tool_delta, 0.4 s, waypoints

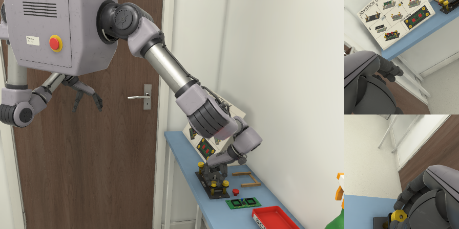R 200 618 973, 0 100 0, -95 0 32, 16, tips 15 32 124, 22 62 125, 5 64 125, -12 43 55, -28 40 51. L -373 465 1306, 0 100 0, -94 0 -34, 96, tips 15 12 123, 26 -105 124, 5 -106 125, -16 -106 122, -40 -102 103. Base. Camera 1484, 2 34 94, 100 -6 0

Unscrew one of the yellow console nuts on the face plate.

R498500500500500503503t500499500i500501500m500501500r500499501l500499500 L500500500 B500500500
